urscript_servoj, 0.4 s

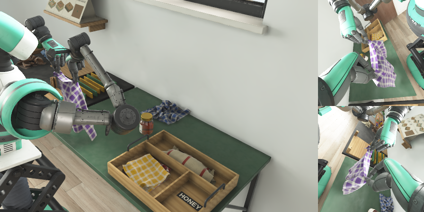R joints 77 33 -38 133 90 -97 13, 314 -21 333, 7 -2 -100, 24 97 0, 0, tips 16 40 123, 17 54 124, 6 45 63, -10 43 56, -22 41 51. L joints 62 55 -18 138 104 -95 -2, 312 127 322, 6 2 -100, -24 97 0, 0, tips 15 -38 126, 17 -52 126, 6 -45 63, -10 -43 56, -22 -42 51. Torso joints 237. Base. Camera -244 -1034 888, 62 58 -52, 70 -71 5
servoj([1.3434, 0.5823, -0.6547, 2.3259, 1.5707, -1.6879, 0.2337]) # right
rq_move(255) # right
set_thumb([0.016, 0.040, 0.123]) # right
set_index([0.017, 0.054, 0.124]) # right
set_middle([0.006, 0.045, 0.063]) # right
set_ring([-0.010, 0.043, 0.056]) # right
set_little([-0.022, 0.041, 0.051]) # right
servoj([1.0737, 0.9605, -0.3219, 2.4062, 1.8215, -1.6499, -0.0384]) # left
rq_move(255) # left
set_thumb([0.015, -0.038, 0.126]) # left
set_index([0.017, -0.052, 0.126]) # left
set_middle([0.006, -0.045, 0.063]) # left
set_ring([-0.010, -0.043, 0.056]) # left
set_little([-0.022, -0.042, 0.051]) # left
set_torso([0.237])
set_base([0.000, 0.000, 0.0000])

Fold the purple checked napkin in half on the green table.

servoj([1.3137, 0.5937, -0.6871, 2.2471, 1.5031, -1.6549, 0.1188]) # right
set_thumb([0.017, 0.052, 0.119]) # right
set_index([0.019, 0.043, 0.119]) # right
set_middle([0.006, 0.044, 0.064]) # right
servoj([1.0543, 0.9320, -0.3887, 2.3248, 1.7213, -1.6316, -0.1376]) # left
rq_move(254) # left
set_thumb([0.017, -0.059, 0.118]) # left
set_index([0.020, -0.034, 0.118]) # left
set_ring([-0.011, -0.043, 0.056]) # left
set_little([-0.021, -0.041, 0.052]) # left
set_base([0.000, 0.000, 0.0002])
